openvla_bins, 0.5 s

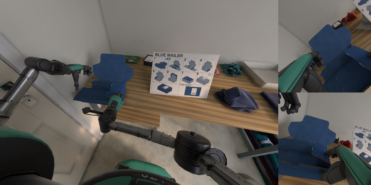R -165 60 606, -23 14 96, 37 -90 22, 60, tips 11 27 125, 22 100 126, 5 104 126, -13 107 121, -21 38 54. L -324 -78 566, 6 56 82, -31 79 -52, 96, tips 17 31 114, 23 -80 105, 5 -84 111, -13 -78 106, -31 -69 91. Base. Head 12 42. Camera 1329, -2 -67 -74

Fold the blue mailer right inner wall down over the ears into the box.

138 129 127 128 128 128 181 133 127 128 125 141 123 127 143 126 128 128 128 128 128 128 128 128 128 128 128 128 255 128 128 128 128 128 128 128 128 128 128 128 128 128 128 128 128 128 128 128 128
